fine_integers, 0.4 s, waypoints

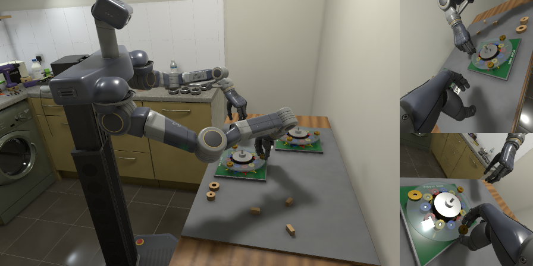R 587 -19 76, 0 0 -100, -30 95 0, 23, tips 15 27 124, 24 66 125, 7 65 125, -10 40 66, -22 39 60. L 505 223 135, 0 0 -100, -64 77 0, 44, tips 16 -17 124, 23 -76 125, 6 -76 125, -9 -40 66, -21 -39 59. Base. Camera 345 -1016 707, -1 89 -45, 100 -2 -6
58730,-1904,7625,-4736,31022,8,2291,1499,2734,12404,2384,6561,12494,667,6488,12477,-982,4038,6613,-2168,3857,5955,50450,22319,13544,10737,-29479,-23,4429,1552,-1676,12433,2349,-7590,12502,576,-7620,12526,-946,-4046,6565,-2128,-3932,5941,0,0,0

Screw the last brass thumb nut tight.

58649,-2001,7582,-3464,31221,-137,386,1685,4467,11912,2288,5865,12301,567,5777,12193,-982,4038,6313,-2068,3958,5656,50415,22281,13571,10738,-29481,-28,4423,1537,-1690,12433,2348,-7607,12504,579,-7639,12531,-949,-4059,6560,-2076,-3937,5896,-3,4,-1
